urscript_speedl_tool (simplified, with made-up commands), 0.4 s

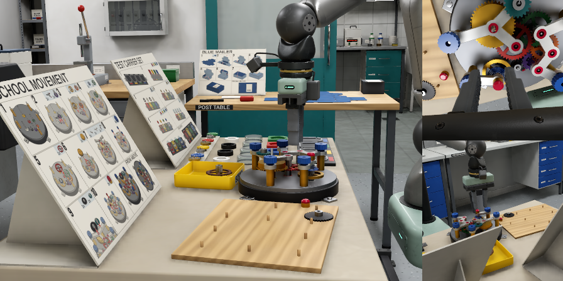R 164 218 1135, 0 100 1, 35 -1 94, 28. Base. Camera 337, 0 19 98, 100 2 0

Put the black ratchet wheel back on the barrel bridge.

speedl(in_tool([-0.099, -0.215, 0.044, 0.00, 0.00, -0.23]), a=5)
rq_move(189)
set_base([0.000, 0.000, 0.000])
